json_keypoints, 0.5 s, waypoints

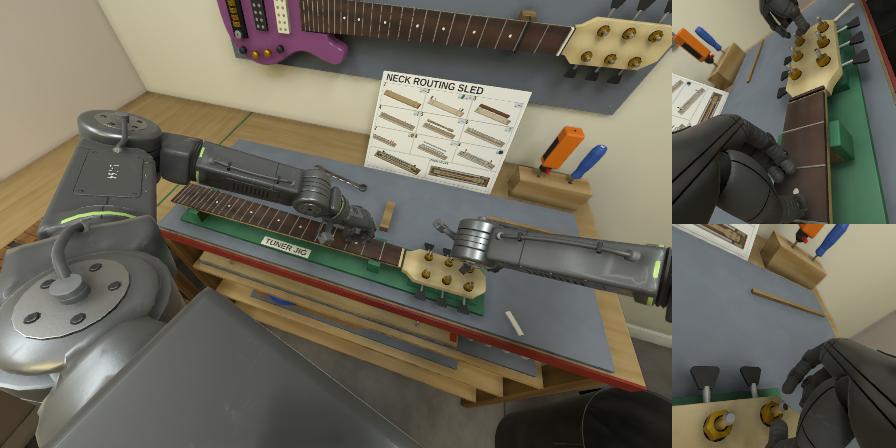R 536 -53 76, 1 0 -100, 87 -49 0, 14, tips 11 20 91, 15 57 93, 6 38 54, -9 35 48, -19 35 44. L 447 198 82, 0 0 -100, -73 68 0, 19, tips 13 -24 104, 18 -55 105, 3 -56 105, -11 -56 102, -23 -58 92. Base. Head 33 52. Camera 115 42 616, 51 34 -79, 55 -84 0
{"right": {"points": [535.4, -53.6, 195.9, 521.0, -44.8, 75.8, 551.0, -61.8, 75.9], "thumb": [10.7, 20.2, 91.1], "index": [15.3, 56.8, 92.6], "middle": [5.7, 37.6, 54.3], "ring": [-8.8, 35.3, 47.7], "little": [-18.5, 34.9, 43.7]}, "left": {"points": [447.1, 197.7, 201.7, 433.1, 210.9, 81.7, 461.9, 184.2, 81.8], "thumb": [13.2, -23.7, 104.2], "index": [17.7, -55.1, 105.2], "middle": [3.1, -56.0, 105.1], "ring": [-10.6, -56.1, 102.3], "little": [-23.1, -58.1, 91.6]}, "base": [0.0, 0.0, 0.000], "head": [0.583, 0.909]}

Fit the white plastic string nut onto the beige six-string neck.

{"right": {"points": [527.9, -55.9, 224.8, 511.2, -55.6, 104.8, 545.1, -55.8, 104.9], "thumb": [13.9, 21.2, 90.1], "index": [15.0, 57.8, 91.9], "middle": [5.7, 37.1, 61.6], "ring": [-8.7, 34.1, 54.7], "little": [-17.6, 32.8, 48.7]}, "left": {"points": [446.5, 199.1, 247.1, 431.6, 213.0, 127.0, 461.9, 185.0, 127.1], "thumb": [12.4, -22.3, 104.9], "index": [18.2, -56.2, 105.9], "middle": [3.1, -55.2, 105.2], "ring": [-10.7, -56.0, 102.3], "little": [-23.0, -58.0, 91.6]}}
